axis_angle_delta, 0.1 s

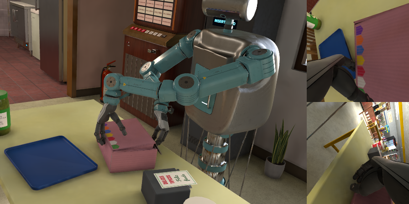R 345 7 38, 41 0 -91, 0 100 0, 13, tips 15 33 124, 21 60 125, 4 62 126. L 560 72 115, -26 56 -79, -62 53 58, 93, tips 15 6 124, 20 -102 125, 4 -101 126. Base. Camera 879 1112 667, -39 -86 -34, -92 38 10

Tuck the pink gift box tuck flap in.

right position: 1.1 0.0 1.8; rotation: -0.07 -0.09 -0.99 0.5; gripper: 1.4; thumb: 0.0 0.0 0.0; index: 0.0 0.0 0.0; middle: -0.1 0.1 0.1
left position: -0.1 -0.1 0.0; rotation: 0.39 0.87 -0.29 0.8; gripper: 9.0; thumb: 0.0 0.0 0.0; index: 0.2 0.6 0.1; middle: 0.0 0.0 0.0
base: 0.0 0.0 0.0
